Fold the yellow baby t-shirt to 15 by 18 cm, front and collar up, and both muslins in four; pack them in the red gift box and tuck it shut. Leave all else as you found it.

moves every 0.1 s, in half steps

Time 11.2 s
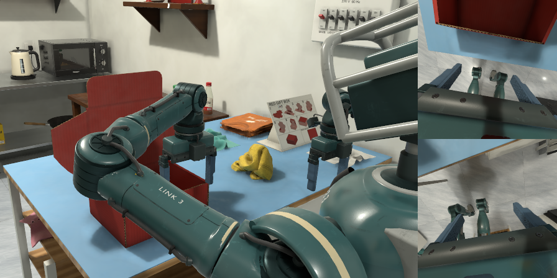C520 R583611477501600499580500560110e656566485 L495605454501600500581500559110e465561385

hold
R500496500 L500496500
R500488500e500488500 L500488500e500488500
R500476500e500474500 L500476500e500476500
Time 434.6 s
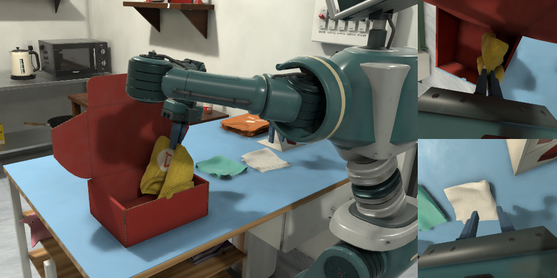C520 R570624595497600498586503551040e646559594 L482599503480597483568526568006e475537439

hold
hold
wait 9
L505504503501500498500
L510508507
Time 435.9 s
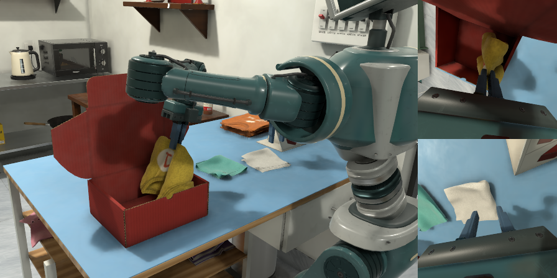C520 R570624595497600498586503551040e646559594 L482599503480597484568525568006e475537439

L513514509504502498500
L513518509505502496500
L510520507503500499500
L507524504498500503500e498500513
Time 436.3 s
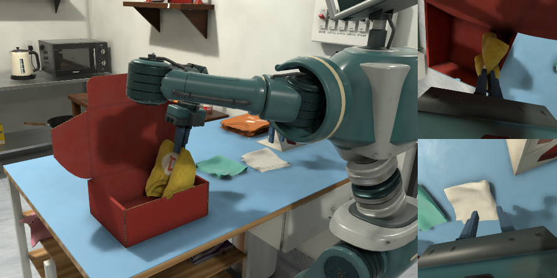C520 R570624595497600498586503551040e646559594 L485603505482597486569523569006e475539441

L503526502496500507500e499496519
L502524501496500507500e499504519
L501524498497502505500e499508512
L499526497
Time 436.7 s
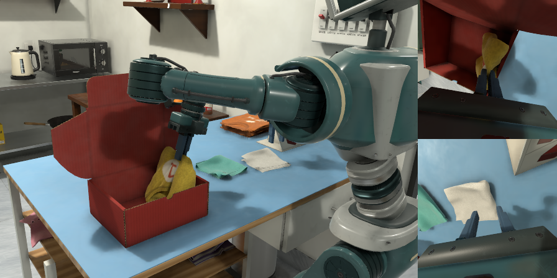C520 R570624595497600498586503551040e646559594 L485608505478596483568528568006e474539445

L499526497
L497526498498502499500
L497520498
L497514498
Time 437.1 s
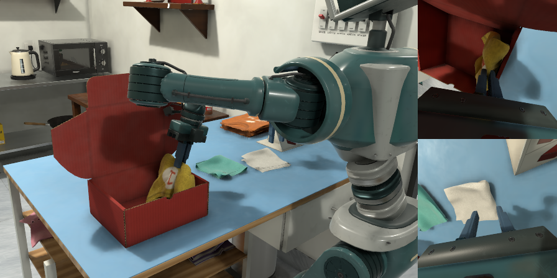C520 R570624595497600498586503551040e646559594 L485614505477596482569529567006e474541445

hold
hold
L500500500
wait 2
L498492499
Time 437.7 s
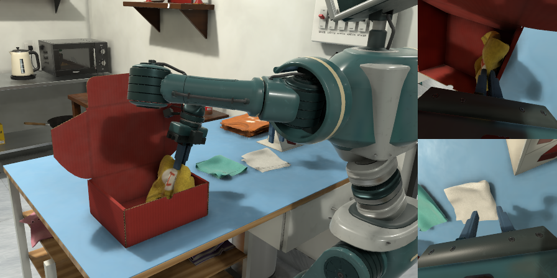C520 R570624595497600498586503551040e646559594 L485615504477596482569529567006e474542445

L495484497
L492474494503500499500
L490468493504498498500
L488466489
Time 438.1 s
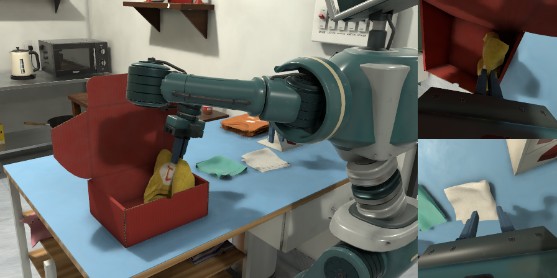C520 R570624595497600498586503551040e646559594 L483610503478596484569527568006e474540441

L486468488501498498500
L483470489
L482470488503496499500
L479472484503494499500
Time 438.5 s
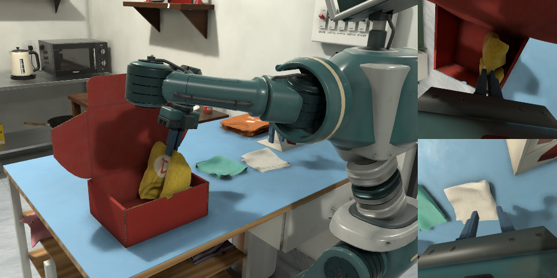C520 R570624595497600498586503551040e646559594 L479602500479597485567525570006e475539436

L476474482500494500500
L474478481500494500500
L474484481503494499500
L474490481500494500500e504496476
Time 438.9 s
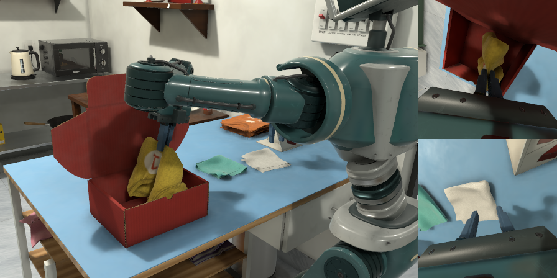C520 R570624595497600498586503551040e646559594 L473598496481597485564524573006e476539430

L474494478497492501500e504492483
L471498478497490501500e503500481
L469500477498490499500e504504483
L471500476498490499500
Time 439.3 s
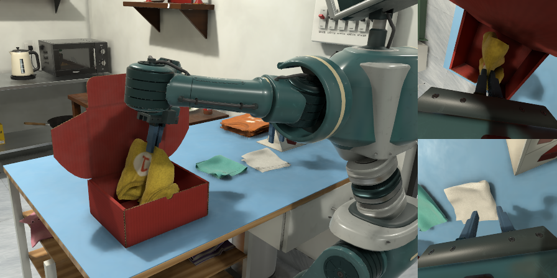C520 R570624595497600498586503551040e646559594 L467597491482597482558525577006e477538426

L471498476497490501500
L469498477497488501500
L471500478497488501500
L471502476499490502500
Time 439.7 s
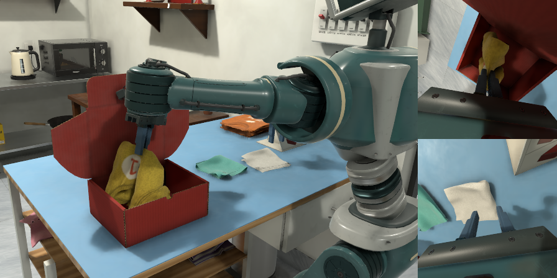C520 R570624595497600498586503551040e646559594 L460597486484596479551527582006e478539423

L472504477499492502500
L478504483499492502500
L484504487499494502500
L491502492
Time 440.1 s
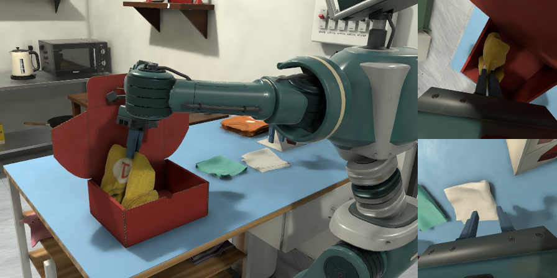C520 R570624595497600498586503551040e646559594 L455598482484596478547527584006e478540420

L497500498
hold
hold
hold
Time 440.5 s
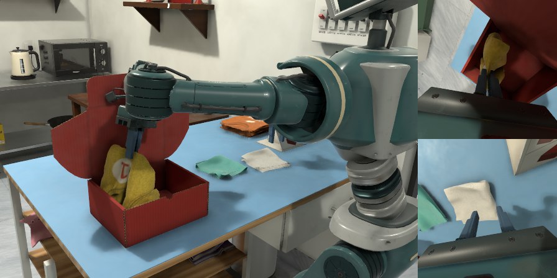C520 R570624595497600498586503551040e646559594 L455598482484596478547528584006e478540420

hold
hold
hold
hold
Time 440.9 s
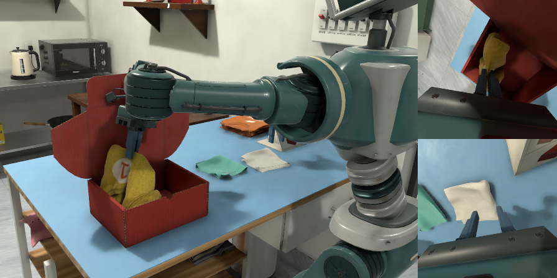C520 R570624595497600498586503551040e646559594 L455598482484596478547528584006e478540420

hold
hold
hold
hold
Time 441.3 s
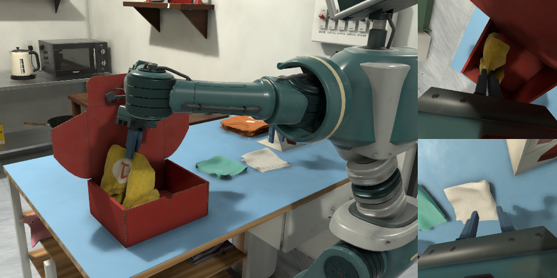C520 R570624595497600498586503551040e646559594 L455598482484596478547528584006e478540420

hold
hold
hold
hold
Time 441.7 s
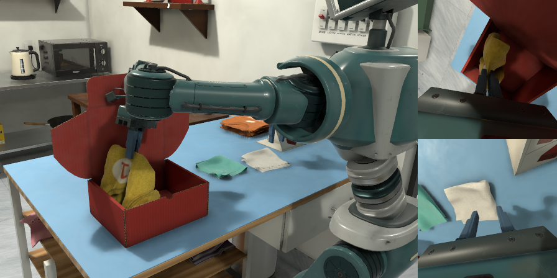C520 R570624595497600498586503551040e646559594 L455598482484596478547528584006e478540420

hold
hold
hold
hold
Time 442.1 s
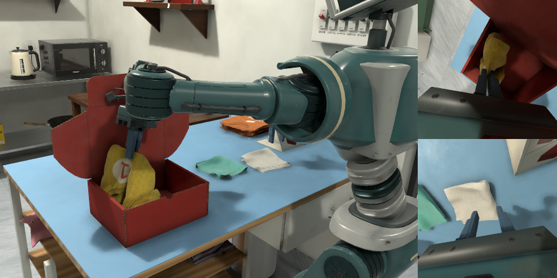C520 R570624595497600498586503551040e646559594 L455598482484596478547528584006e478540420

hold
hold
hold
hold
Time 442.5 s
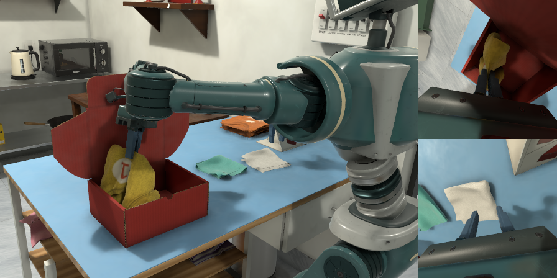C520 R570624595497600498586503551040e646559594 L455598482484596478547528584006e478540420

hold
hold
hold
hold
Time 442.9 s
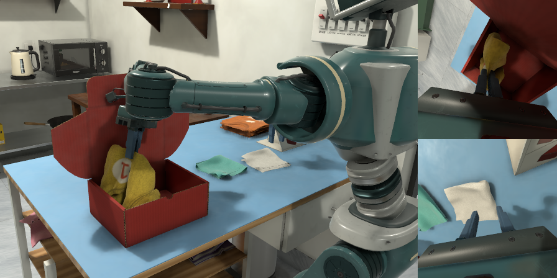C520 R570624595497600498586503551040e646559594 L455598482484596478547528584006e478540420

L502508501
L502516501499498502500
L503524502
L508530506501500503500
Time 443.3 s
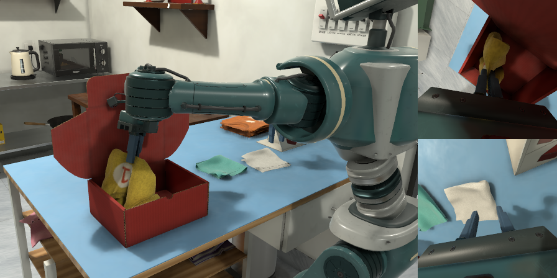C520 R570624595497600498586503551040e646559594 L456602483483596477546528584006e478541421

L513530506501502503500
L516528508501502503500
L519526510501504503500
L523524513502504501500
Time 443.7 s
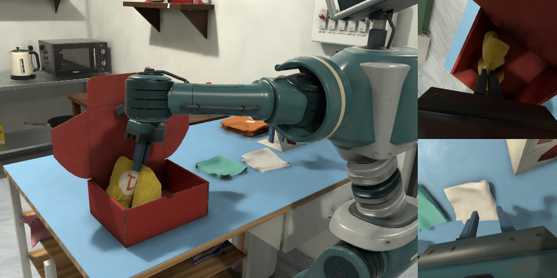C520 R570624595497600498586503551040e646559594 L460609485480596478548529583006e477542422

L523522515501506498500
L523522515502508497500
L523524515502510497500
L524522514503510495500e498498511
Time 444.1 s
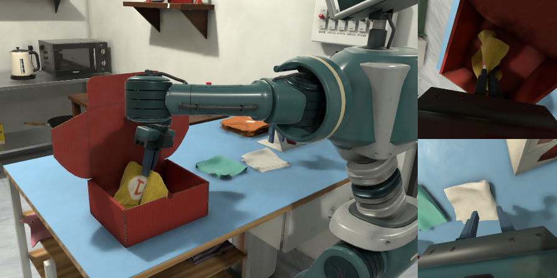C520 R570624595497600498586503551040e646559594 L465614488481596481554527580006e477544425

L526522515503510495500
L525520517505512496500
L524522518507512493500
L522524517507512490500
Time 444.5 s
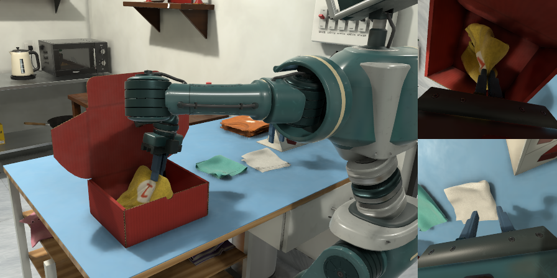C520 R570624595497600498586503551040e646559594 L471619492485598486562520576006e476544426

L522524517508512488500
L522526517512512486500
L521526519512512486500
L522524517512512486500
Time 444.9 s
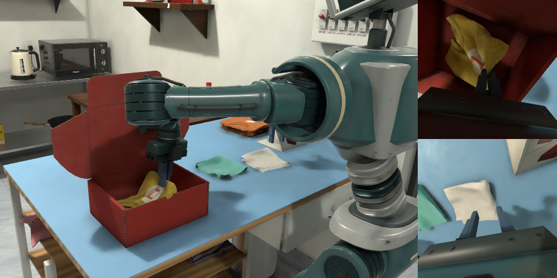C520 R570624595497600498586503551040e646559594 L476624496494600495570508571006e476546427

L517520514509510489500
L511516509506506492500
L506508506503504495500
hold
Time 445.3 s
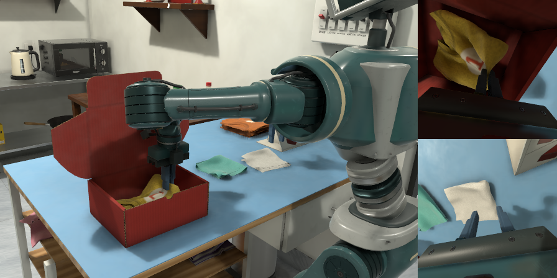C520 R570624595497600498586503551040e646559594 L478627497499600499573502568005e476547427

hold
hold
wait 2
L501504503502500497500
L502508504504500493500
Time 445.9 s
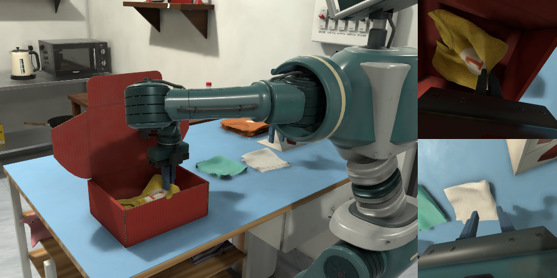C520 R570624595497600498586503551040e646559594 L478628498500600500573500568005e476548427

L501510506506502494500
L501510506506502494500
L501510506506500494500
L501510506504500493500
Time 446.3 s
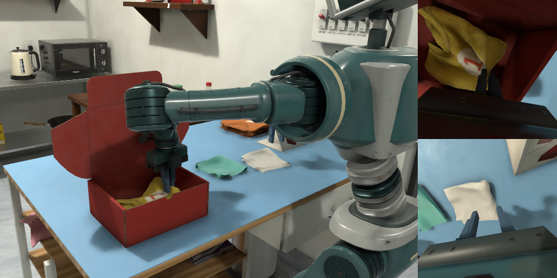C520 R570624595497600498586503551040e646559594 L479630499504600503574495568005e476549426

L503510507504502493500
L501510506506502494500
L501510503506502494500
L501512503504500493500
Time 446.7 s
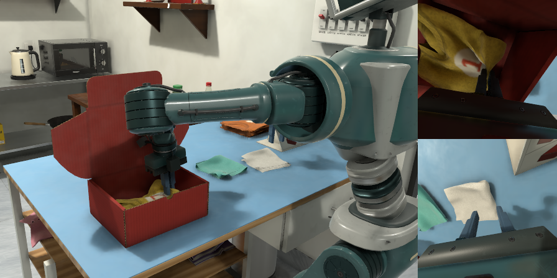C520 R570624595497600498586503551040e646559594 L479632500510599508574488566005e476550425

L501512503504500493500
L499510504504502493500
L501510503503502495500
L501510503505502496500
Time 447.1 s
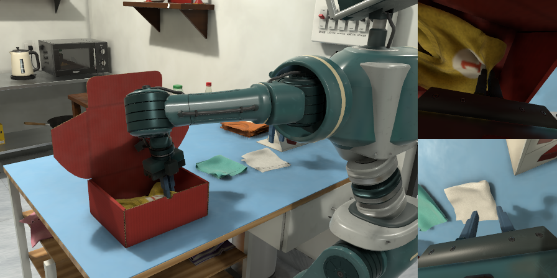C520 R570624595497600498586503551040e646559594 L479635501514598510574483565005e476551426

L501510503505500496500
L498510503503500495500
L498512503503502495500
L499512502503502495500
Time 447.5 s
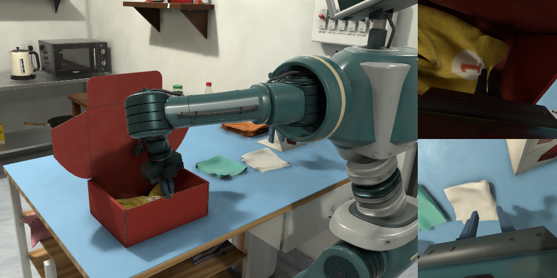C520 R570624595497600498586503551040e646559594 L479637501517598513574479564005e476552426

L499510502505500496500
L501506503504500498500
hold
hold
L500500500500500500521
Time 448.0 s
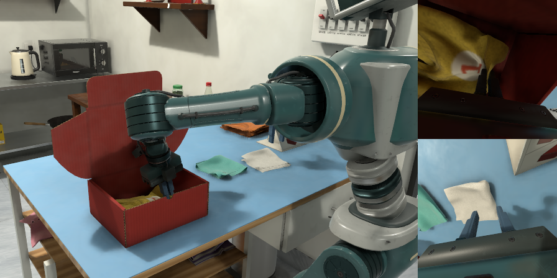C520 R570624595497600498586503551040e646559594 L479638502519597515573476564005e477553425

hold
hold
hold
hold
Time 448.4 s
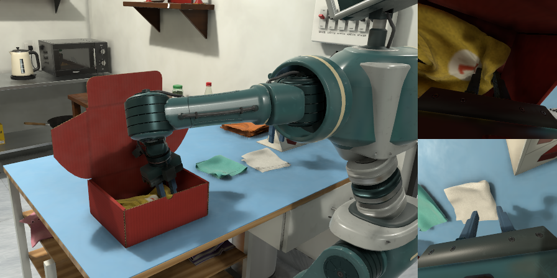C520 R570624595497600498586503551040e646559594 L479638502519597515573476564026e477553425

hold
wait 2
L501496503501500496500
L504490505
L507478504500502500500
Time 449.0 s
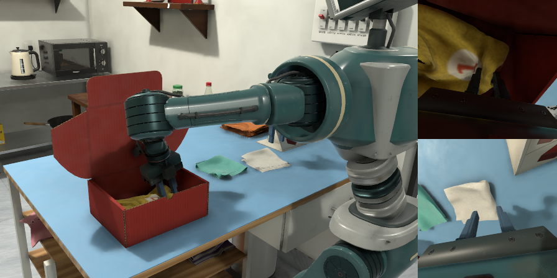C520 R570624595497600498586503551040e646559594 L479637502521597515573474563026e477552426

L505466503497502505500e499484497
L500462500494502508500e498478499
L498462499496506507500
L496462495497510505500
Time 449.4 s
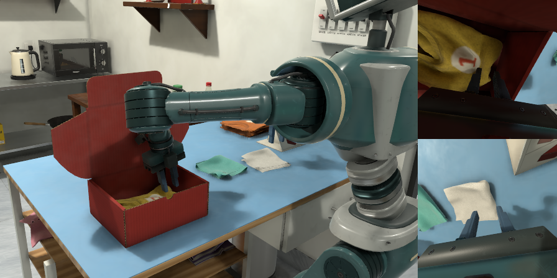C520 R570624595497600498586503551040e646559594 L479628502516598512576480561026e476549425

L492462490498510506500
L489464488498512506500
L487466487498514506500
L486468486498516506500
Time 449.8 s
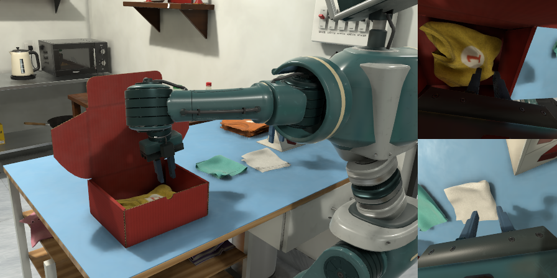C520 R570624595497600498586503551040e646559594 L477620499512599509583485553026e477547422

L487468484498518506500
L485470483498524506500
L483472482498530506500
L482472481498530506500
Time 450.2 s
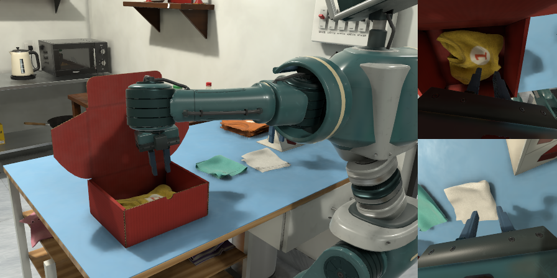C520 R570624595497600498586503551040e646559594 L473613495509599506593489536026e478546419

L482474481497530508500
L483480482498524506500
L487486487499518504500
L493494493
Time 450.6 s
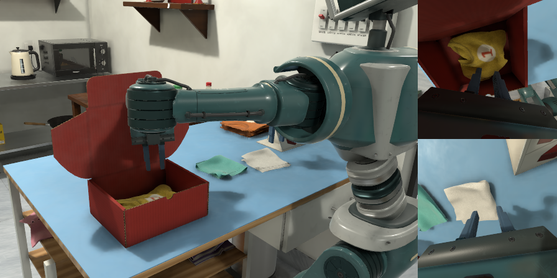C520 R570624595497600498586503551040e646559594 L470609492506600504598493521026e480545416

hold
hold
L499500497498508499530
L499502494498516499500
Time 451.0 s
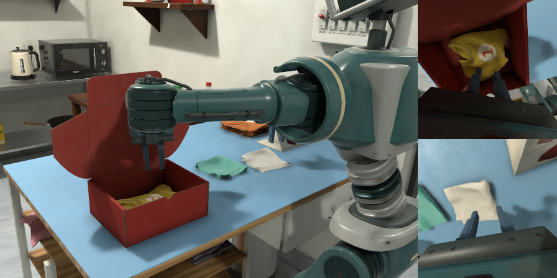C520 R570624595497600498586503551040e646559594 L470609492506600504598493518026e480545416

L498504492498524499500
L496504488497530498500
L496506488497532498500
L498508489497532498500
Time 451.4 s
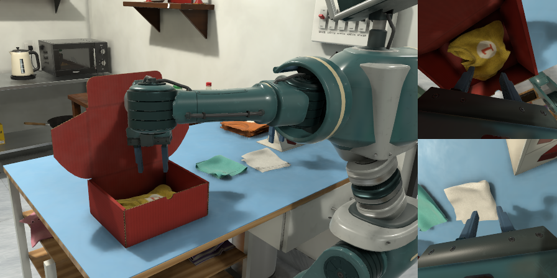C520 R570624595497600498586503551040e646559594 L469611489508600500599492493056e480545416

L497510486497532498500e501494503
L497512486497532498500
L496512488497534498500
L497516486497534498500
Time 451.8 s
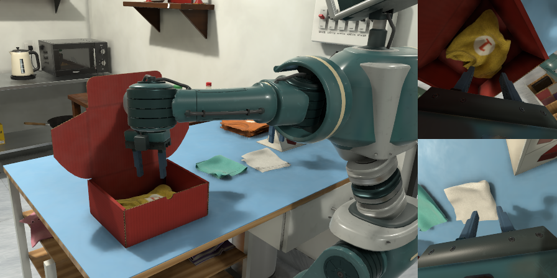C520 R570624595497600498586503551040e646559594 L468613486509599495594490468056e479545416

L498516484497532498500
L498516484497532498500
L498520484498532496500
L498524482498532496500
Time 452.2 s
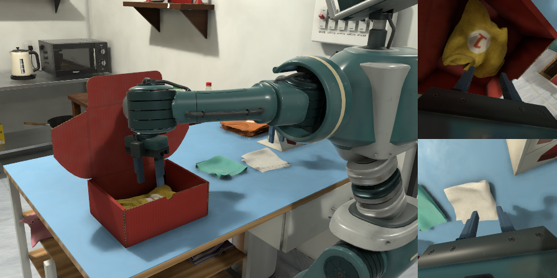C520 R570624595497600498586503551040e646559594 L468617483510599491585487449056e479546416

L498528482498532496500
L500530486496532495500
L501530488498530496500
L499530490499524497500
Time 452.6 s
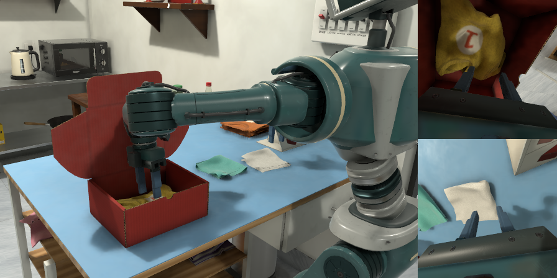C520 R570624595497600498586503551040e646559594 L468624479511599487568483428056e479547416

L501534491499516497500
L502534494500510500500
L501528496500506500500
L501520498501504498500
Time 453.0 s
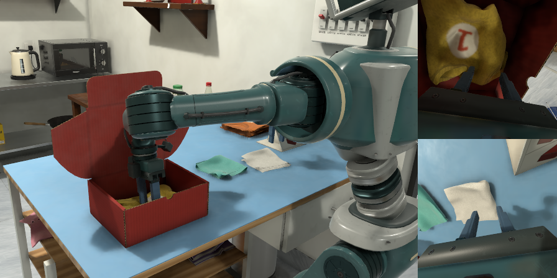C520 R570624595497600498586503551040e646559594 L468631478511598486562482424056e479549417

L500512500
hold
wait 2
L500502500
L500504500
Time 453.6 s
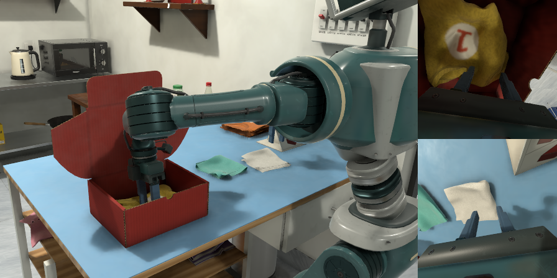C520 R570624595497600498586503551040e646559594 L468632478511598486562482423056e479549418

L500508500
L498510499
L498512499499500502500
L500512500
